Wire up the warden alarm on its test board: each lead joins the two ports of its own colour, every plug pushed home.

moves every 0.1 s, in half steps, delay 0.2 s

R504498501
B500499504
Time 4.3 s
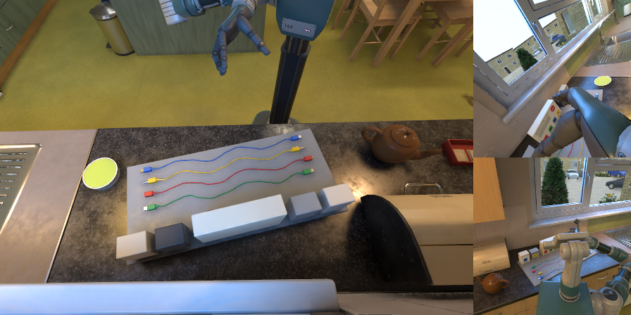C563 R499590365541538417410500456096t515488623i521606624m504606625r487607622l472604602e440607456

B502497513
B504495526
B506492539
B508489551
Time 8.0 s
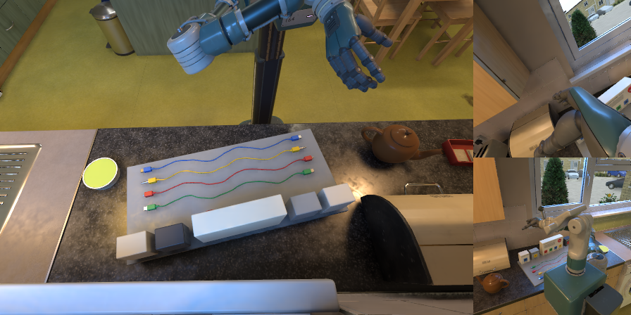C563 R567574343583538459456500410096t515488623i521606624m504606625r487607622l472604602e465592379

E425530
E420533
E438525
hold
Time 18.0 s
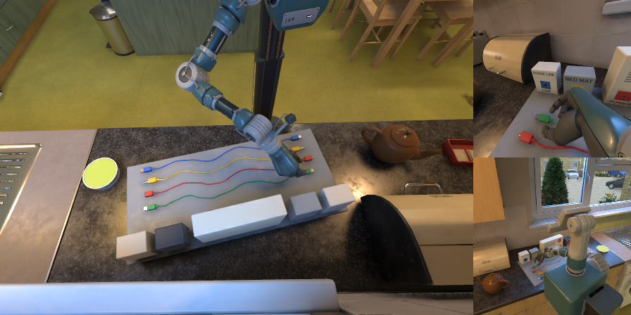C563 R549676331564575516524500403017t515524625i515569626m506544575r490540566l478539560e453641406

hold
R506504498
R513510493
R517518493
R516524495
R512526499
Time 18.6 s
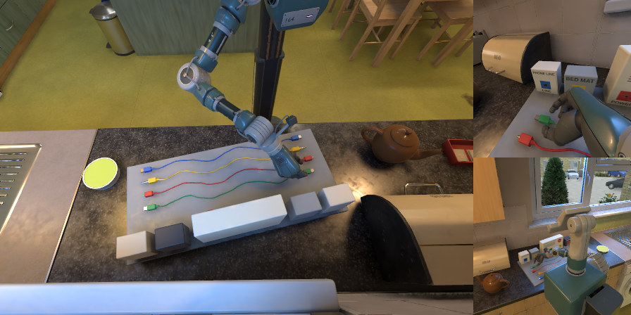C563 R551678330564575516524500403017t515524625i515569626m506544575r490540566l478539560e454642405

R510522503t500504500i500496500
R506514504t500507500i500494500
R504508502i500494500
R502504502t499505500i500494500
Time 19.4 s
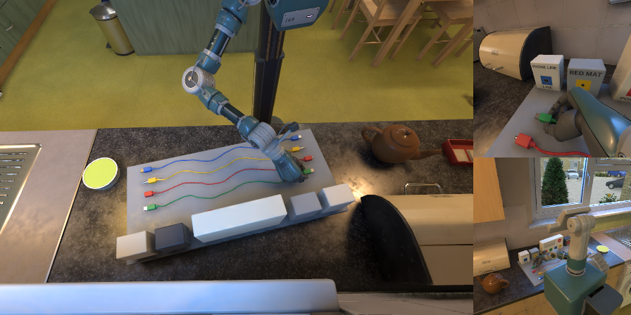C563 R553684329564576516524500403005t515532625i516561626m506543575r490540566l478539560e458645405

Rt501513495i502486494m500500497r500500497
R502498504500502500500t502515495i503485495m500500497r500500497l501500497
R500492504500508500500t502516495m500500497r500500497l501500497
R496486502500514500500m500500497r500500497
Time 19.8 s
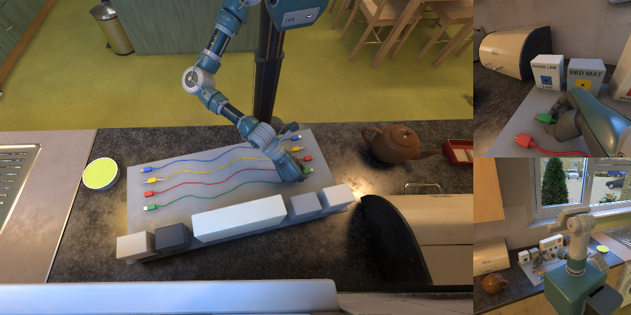C563 R553684329564576516524500403004t515533624i516559625m506544572r490540564l479539558e458645405

R490474501500526500500m500500497r500500497l501500498
R480462499500538500500m500500497r500500497l500500498
R464456496498544500500
R449456488498546500500i501485494m500500497r500501497l500500498
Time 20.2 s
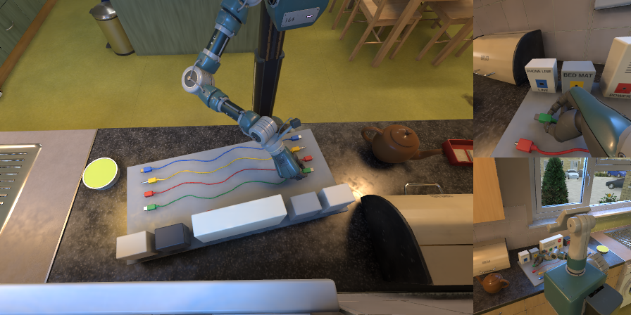C563 R551680329565575506509501400004t515533624i517560626m506544569r490540561l479539555e457646407

R437462484500546500500
R433470481500546500500m500500497l500501498
R433480481500544500500e493506516
R433486481500544500500m500501498r500501499l500501499e495506512
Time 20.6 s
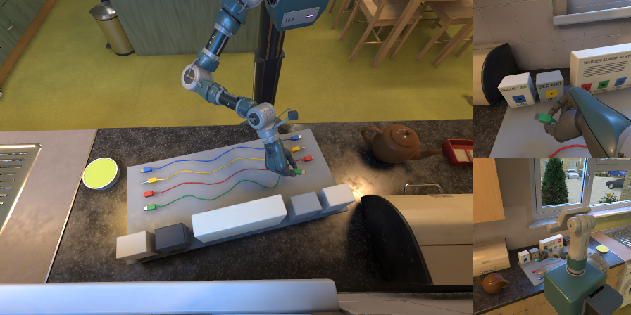C563 R539671325564575483475500403004t515533624i516560625m506544566r490540558l479539553e455650413

R431490479500546500500e503510510
R431494479500546500500
R431500477500544502500m500500499r499501499l500501499
R432504473500544502500
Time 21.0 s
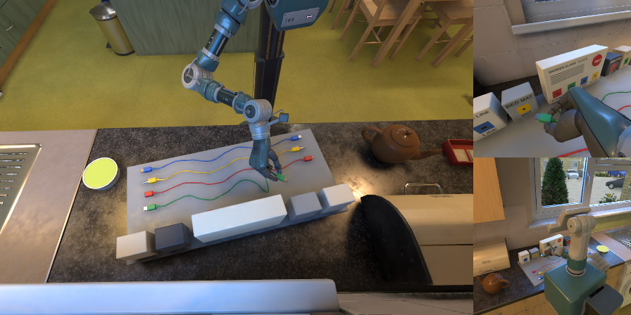C563 R523669319555575463444500417004t515533624i516560625m506545564r490541557l478540552e454652417

R434510471500546500500
R438514472500546500500e527512490
R448516472500546500500e533510482
R458516475500544500500
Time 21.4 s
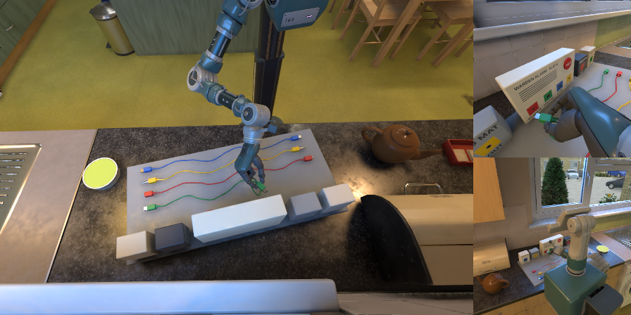C563 R508670313540575447420500440004t515533624i516560625m506545563r490542556l478541551e458655417

R471516478500540500500
R481514483500532502500
R489512489500522502500
R494508494500514500500
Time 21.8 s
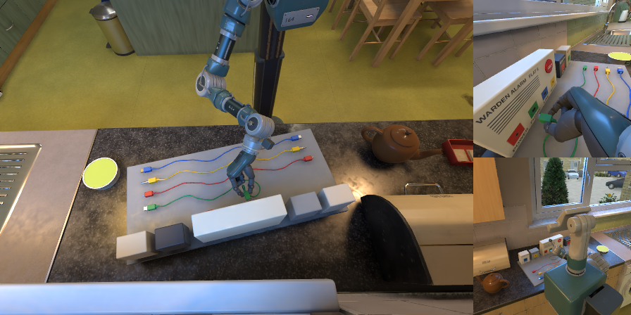C563 R498674307522575438406501467004t515533624i516560625m506545563r490542556l478541551e466658413

R498502498500508500500
hold
hold
hold
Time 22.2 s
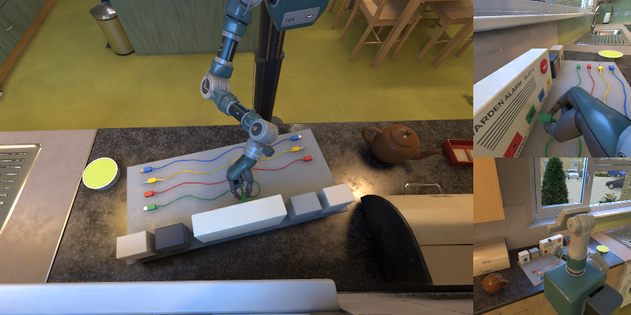C563 R497676305516576436403500476004t515533624i516560625m506545563r490542556l478541551e471659411

hold
R504500494498502502500
R505500488498504502500
R505498488
R503498490500502500500
R502500494
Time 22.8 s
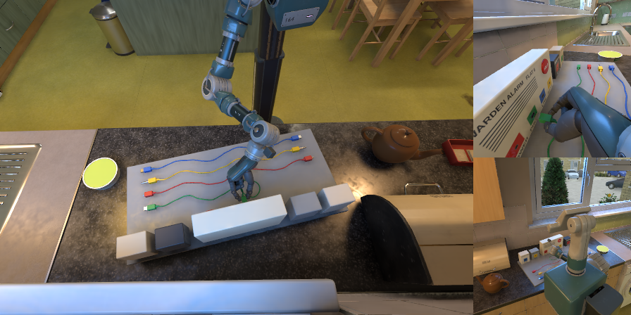C563 R497676304514575436403499478004t515533624i516560625m506545563r490542556l478541551e473659410

R504498496
R504498496
R504498494500502498500
hold
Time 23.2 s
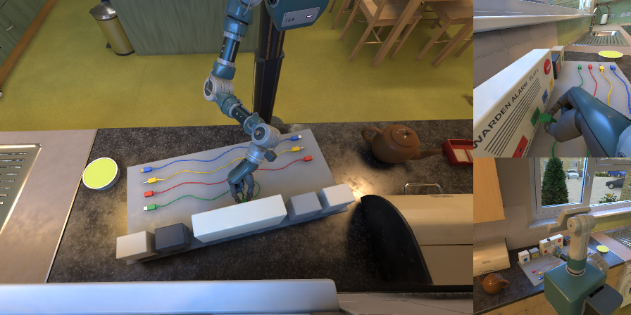C563 R497676302514575436402499478004t515533624i516560625m506545563r490542556l478541551e474659408

Rt504515495r500501500
R504500498
hold
hold
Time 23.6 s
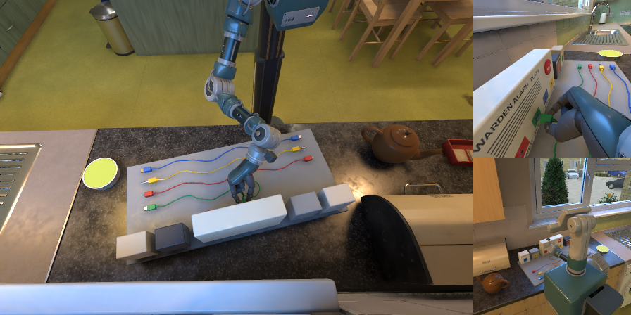C563 R498676301514575436402500479004t514533624i516560625m506545563r490542556l478541551e475658408

hold
R504498498t505523492i504477491m500500501l500500501
R508498497500502498500t507532486i507468485
R511498491t507532485i507468484
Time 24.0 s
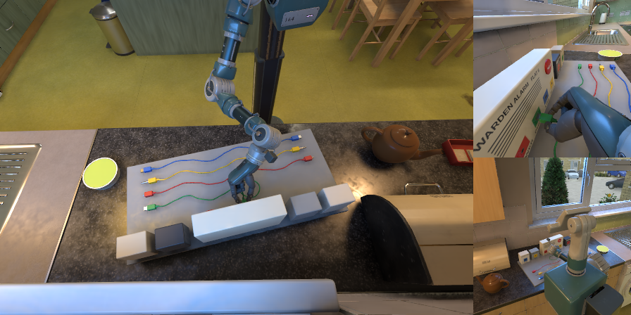C563 R498676301514576436402500479004t514534624i515560625m506545563r490543556l478541551e476658407

R511500489500504496500i507467483m500500499l501500500
R511498487498504496500
R513498483498504496500
R515500479500504496500e513492481
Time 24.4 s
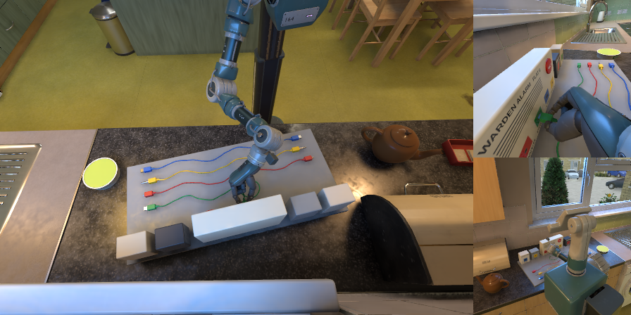C563 R499676300513576436402502482002t514535624i515561626m506545563r490543556l478541551e478658406

R516500477500502494500t506531486
hold
R513500487498500498500
hold
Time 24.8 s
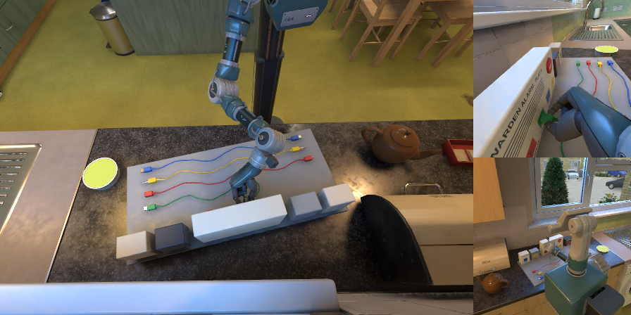C563 R499676298513576436401505486002t512536623i515561626m506545563r490543556l478541551e480657404

hold
hold
R506500494498492504500
R500500502497488508500
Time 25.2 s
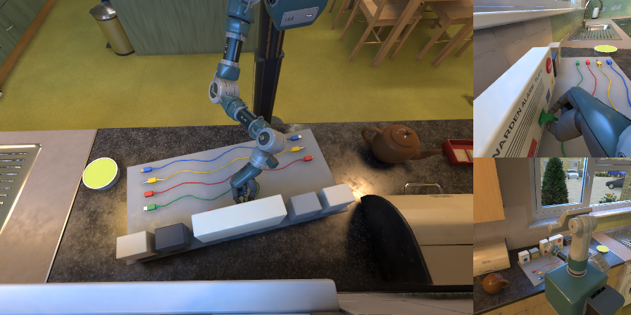C563 R499676298512576436401505487001t511537623i515562626m506545563r490543556l478541551e480657403

R497500508497488508500
R497500512498490506500t504523490i505473488
R499500512t500508497i501491497
R499498512t498500500i500501500
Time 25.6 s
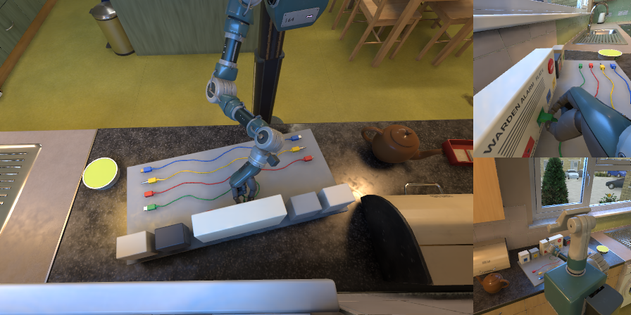C563 R499676299513576436402500480002t514536624i515561626m506545563r490543556l478541551e477658405

R499498508t497499500i499501500
Rt498499500i500501500
R500498504t499498499i500501499
Rt500494499i500505499m500500502r500499501l500499501
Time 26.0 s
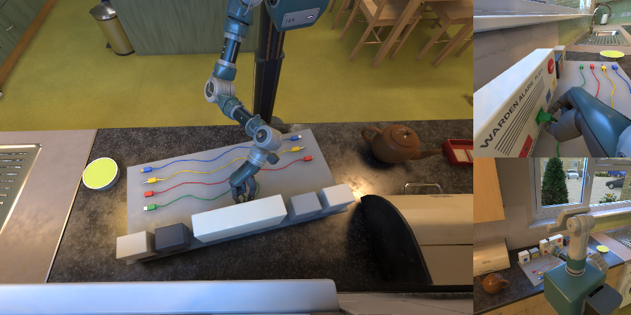C563 R499676300514576436402499478005t513534624i515564626m506545563r490543556l478541551e476658407

Rt501490500i500507500r500498504l500499504
Rt502492501i500505500m500499507l500499503
Ri500501500m500500506r500498504l501499506
Rt501499501m500500506r500499505
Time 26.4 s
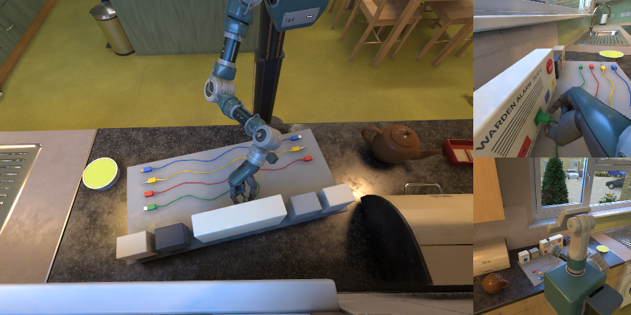C563 R498676300514576436402500479017t514525624i515570626m506544566r490541560l478540554e475658407

Rm500500502l501499504
R502490506m500500502r500501503
R501480514500498500500m500500502r500500502
R506468526500492500500
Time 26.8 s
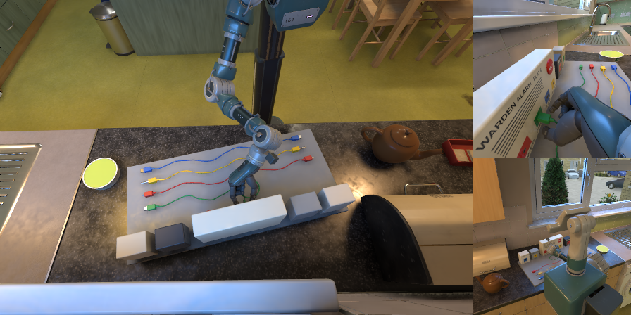C563 R498676300514576436402500479018t514524625i515570625m507544571r490540564l479539559e475658407

R515458539500484502500m500500502r500500501
R529456550500468502500e452492525
R542458555500454500500m500500502e440488530
R554470558500448500500e444486532
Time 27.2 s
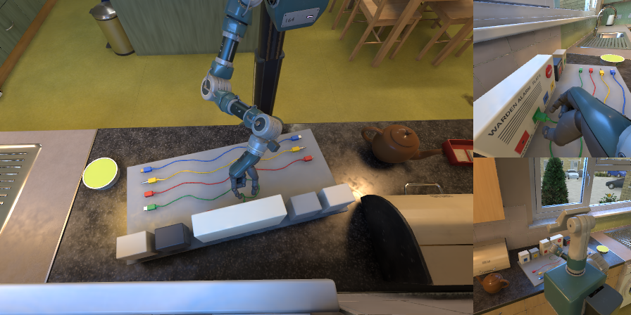C563 R500669306519576437405499470018t515524625i515570625m507544573r490540566l479539559e472658409

R562480556500448500500e452486529
R567490553500448500500
R569496551500448500500
R571502549502448502500
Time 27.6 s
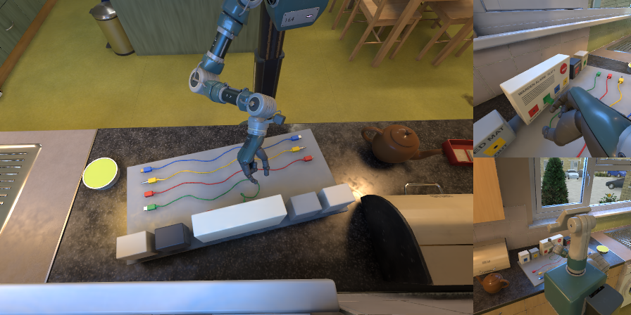C563 R513663318540576448422499437018t515524625i515569625m507544574r490540566l479539559e460656416

R571508547502448502500
R569512547500448500500e470478506
R567518545500448500500
R567524545500448500500
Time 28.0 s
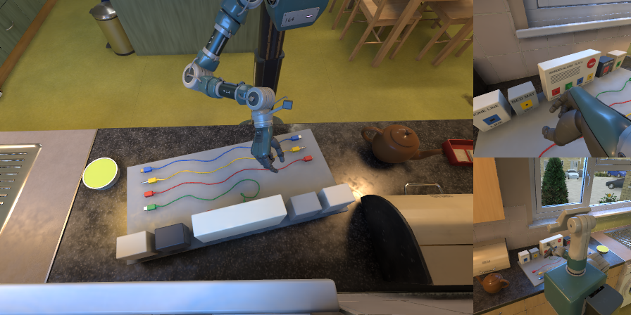C563 R528664328556577468451499413018t515524625i515569625m507544574r490540566l479539559e454653419

R567528541502448500500
R560530536502448500500
R550530532500448500500
R538528525500454500500
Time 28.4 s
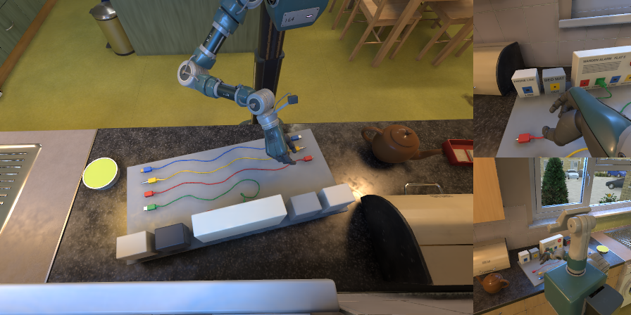C563 R543669338563577492488500401018t515524625i515569625m507544574r490540566l479539559e451650418

R529524518500464500500
R519518511500476500500
R511510509500484500500
hold
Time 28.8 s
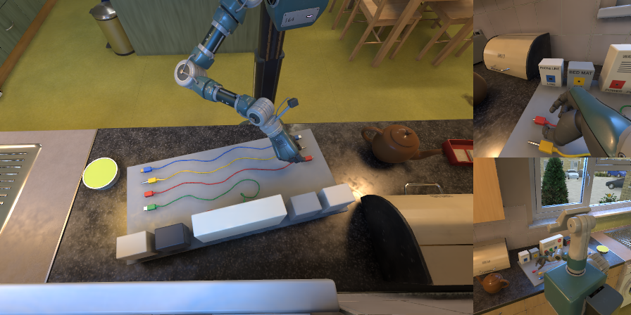C563 R551675344563577512519500402018t515524625i515569625m507544574r490540566l479539559e450645414

hold
hold
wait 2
R508504499
R514510495
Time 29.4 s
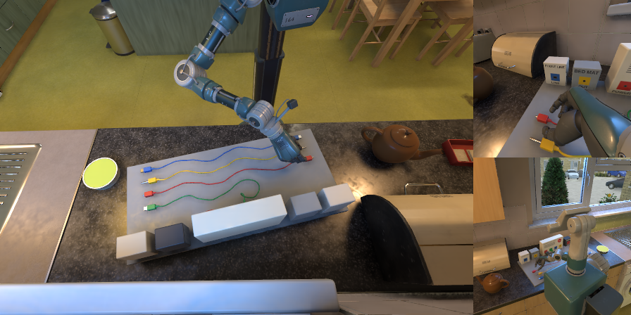C563 R551676344562577515524500403018t515524625i515569625m507544574r490540566l479539559e450644412

R518520495
R520526497
R516526501
R512520503t501504500i500497500
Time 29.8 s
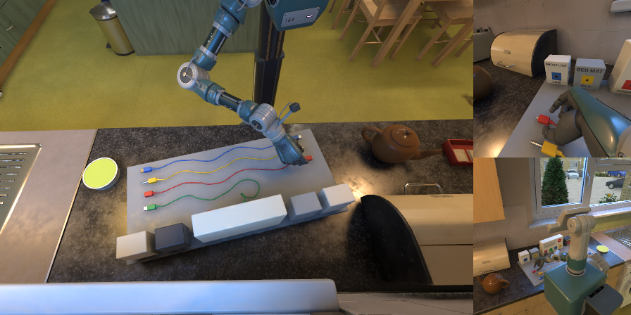C563 R554679343562577515524500403018t515524625i515569625m507544574r490540566l479539559e452646411

R506514502t501506500i500495500
R504510502t500506500i500495500
R504504502t500505500i500495500
Rt500505500i500495500
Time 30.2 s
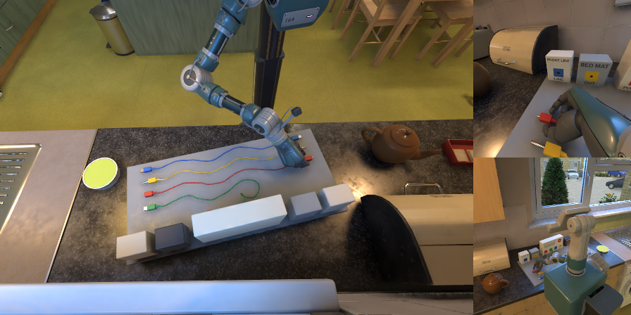C563 R556684343562577515524500403012t515528625i515566626m507544574r490540566l479539559e455649412

R502500502500502500500t499506500i500495500
Rt499506500i500494500
Rt500504498i501496499
Rt500510497i501491497m500500498r500500498l500500499
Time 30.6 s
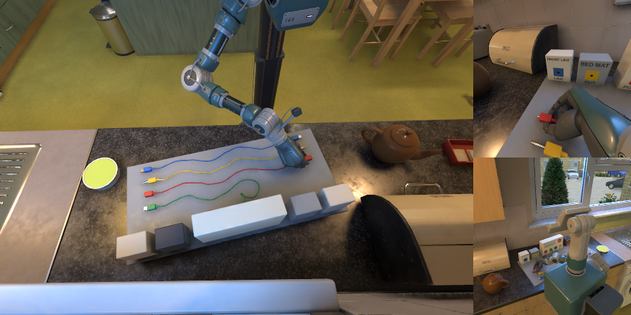C563 R556684343562577515523500403006t516532625i515562626m507544574r490540566l479539559e455649412

R502500502t501511496i502490496m500500497r500500497l501500497
R502494504500506500500t500508498i501494498
R498486502500514500500m500500497r500500497
R494474500500526500500t500507498m500500497r500500497l500500498
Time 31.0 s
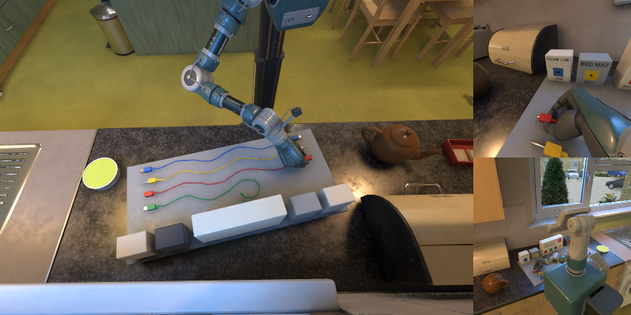C563 R556684343563577514521500402004t516533625i516560625m507544572r490540563l479539557e455650412

R486464497500538500500m500500497l500500498e506520522
R473458490500544500500t501508498i501493498m500500497r500500497l500501498
R459456481498546500500m500500497r500501498l500501498
R450462474500546500500t501509497i501492497m500500497r500501498
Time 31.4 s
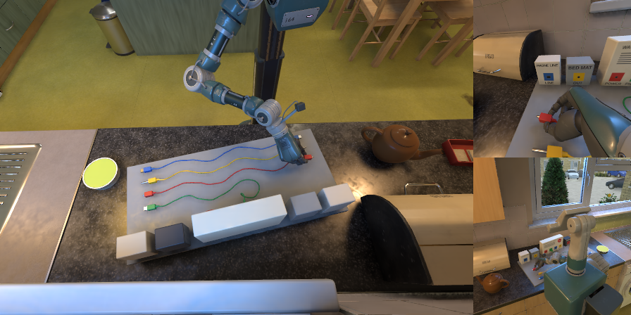C563 R553678342564577501500500400005t515533625i516561625m507544569r490540561l479539555e456653416

R448470472500544500500t501511497i502490497m500500497r500501498l500501498
R446480468500544502500t501512496i502489496m500500497
R444486468500546502500t501513496i502487496r500501498
R444492468500546500500t501514495i502486495m500501498l500501499e516512501
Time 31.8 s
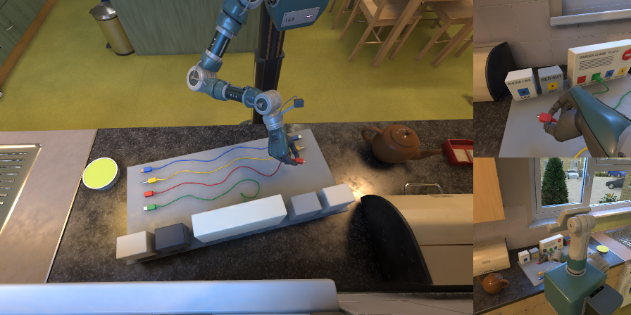C563 R542671335561577479467500406004t516533624i516561625m507544565r490541558l478541553e458656419

R446496466500544500500
R446500464500544500500t501512496i501488496r499501499l500501499
R446504462500546500500t501510497i501490497
R448510462500546502500t501509497i501491497r499501499
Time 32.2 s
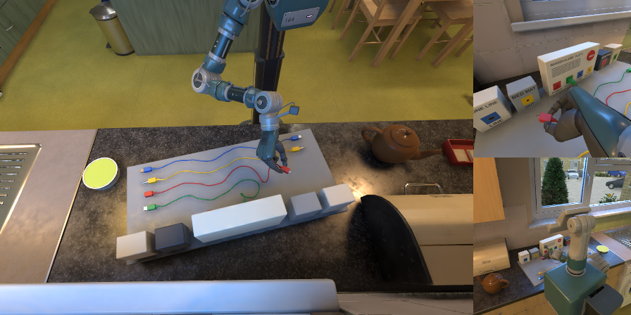C563 R529669326551577460438500422004t516534624i516560625m507545563r490542557l478542551e462659420

R453514461500546502500t501510497i502490497
R460516463498546500500t501512496i502488496e542508477
R470518468498544500500t501511497i501490497
R480516475500538502500t501509497i501491497
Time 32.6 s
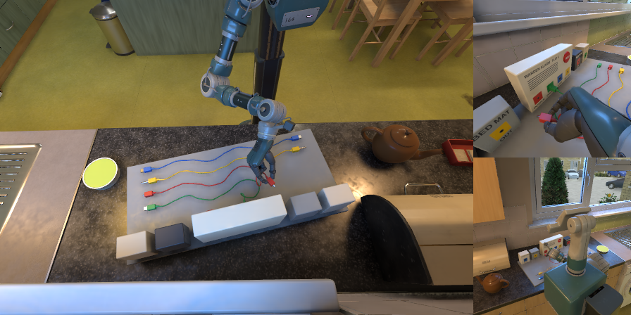C563 R517672317534577446415501447005t515533624i516561625m507545563r489543556l478542551e470663418

R487514481500532502500t501508498i501493498
R493510487500524500500t501506498i501494498m500499501r500500501l501499501
R497506492500514500500
R498502498500506500500m500499502
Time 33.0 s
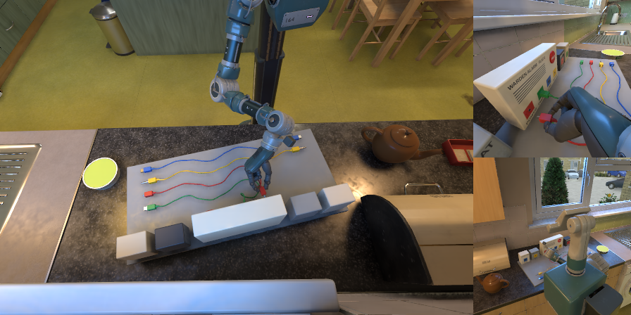C563 R512676311517577438404500473005t516533624i515561625m507545563r489543556l478542551e481664412

Rr500500501l500500501
hold
hold
hold
R504500494488504501500
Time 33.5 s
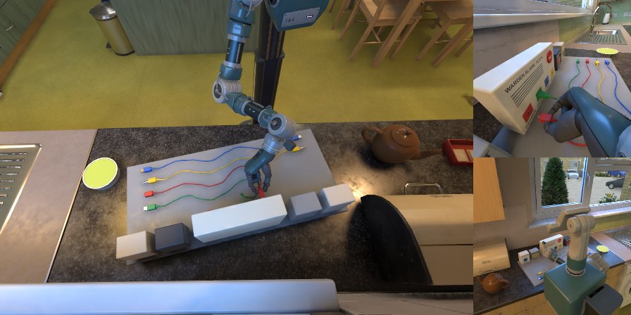C563 R512676311516577438403500476004t516533624i516561625m507544565r490542558l478541552e482664412

R505500488480508501500
R505502488484506501500i501493498
R505500490t501506499
R505498490
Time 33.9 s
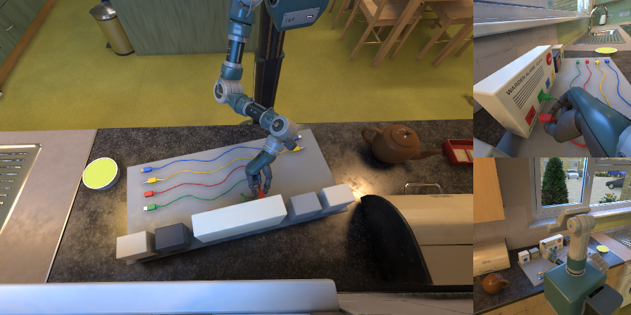C563 R512676308513571431402498479004t516533624i516561625m507544565r490542558l478541552e484665412

R505498492t500507499
R505498492
R502498494
R502498494
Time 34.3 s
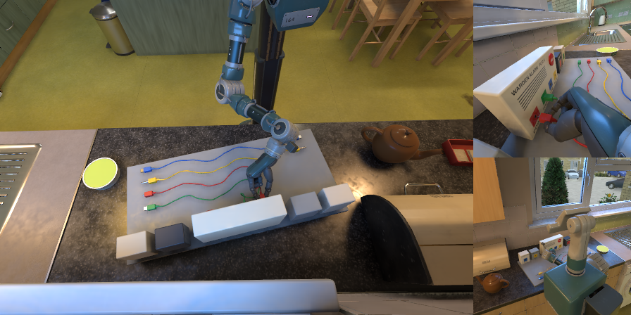C563 R513676305513570430402497479004t515533625i516561625m507544565r490542558l478541552e485664411

R504498496
R504498498
Rt501508498i501492498
R502500498500502500500t501510497i501491497m500501499r500500499l501500499
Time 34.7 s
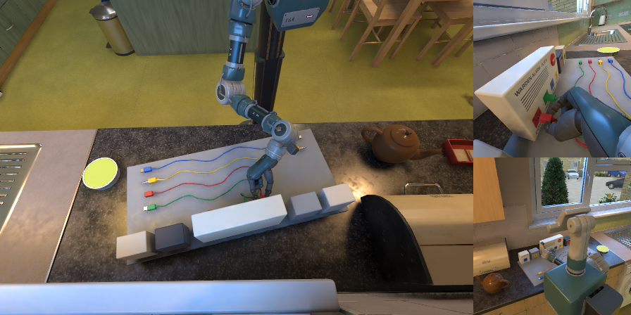C563 R513676305513570430402497479004t515533625i515561625m507544565r490542558l478541552e486664410

Rt502511497i502489497
Rt502512496i502488496m500501498r500501499
Rt502514496i502486496r500501499
Rt502514495
